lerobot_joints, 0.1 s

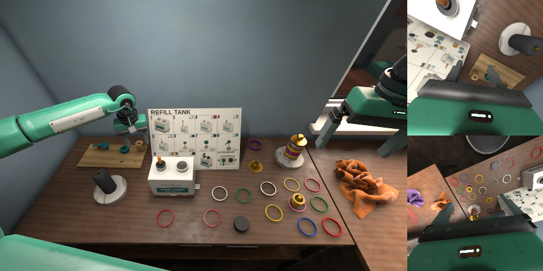R joints 106 57 -79 125 -69 104 -108, 430 -239 472, 0 0 -100, 1 100 0, 110. L joints 68 60 -76 101 -101 88 -114, 573 371 210, -1 0 -100, -46 89 1, 60. Torso joints 736. Base. Camera 135 15 749, 69 13 -71, 18 -98 0
{"right_j1.pos": 105.6, "right_j2.pos": 56.6, "right_j3.pos": -78.7, "right_j4.pos": 125.1, "right_j5.pos": -68.8, "right_j6.pos": 104.2, "right_j7.pos": -107.5, "right_grip.pos": 100, "left_j1.pos": 68.4, "left_j2.pos": 60.4, "left_j3.pos": -75.9, "left_j4.pos": 100.6, "left_j5.pos": -101.2, "left_j6.pos": 87.6, "left_j7.pos": -113.7, "left_grip.pos": 55, "t1.pos": 736.0, "forward.pos": 0.0, "left.pos": 0.0, "turn_left.pos": 0.0}

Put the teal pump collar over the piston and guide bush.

{"right_j1.pos": 105.6, "right_j2.pos": 56.6, "right_j3.pos": -78.8, "right_j4.pos": 125.1, "right_j5.pos": -68.8, "right_j6.pos": 104.2, "right_j7.pos": -107.6, "right_grip.pos": 100, "left_j1.pos": 66.6, "left_j2.pos": 60.4, "left_j3.pos": -75.8, "left_j4.pos": 93.3, "left_j5.pos": -102.4, "left_j6.pos": 84.7, "left_j7.pos": -112.2, "left_grip.pos": 55, "t1.pos": 736.0, "forward.pos": 0.1, "left.pos": -0.1, "turn_left.pos": 0.0}
